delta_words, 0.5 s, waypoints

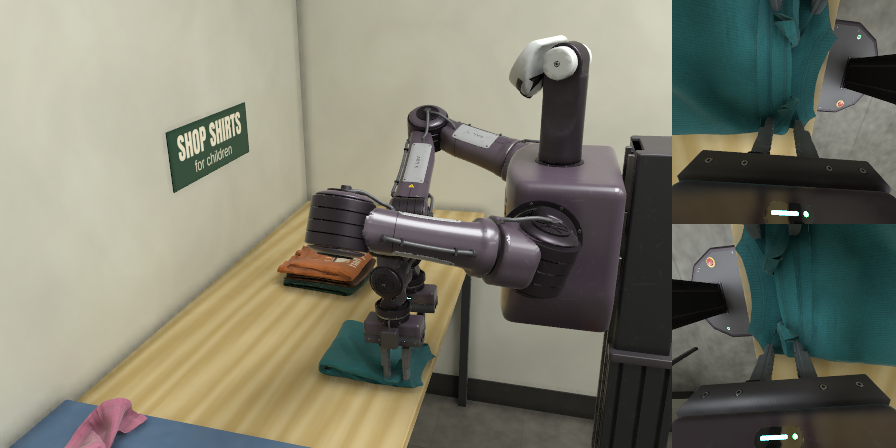R 140 728 1241, 5 100 -2, -95 5 31, 28. L 94 729 1109, 5 100 -2, 94 -5 -32, 28. Base. Camera 1539, -1 35 94, 100 4 0

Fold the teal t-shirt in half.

R right 26 up 1 near 7 tipaway 0 close 1 L right 25 up 1 near 9 tipaway 0 close 1 B500500500
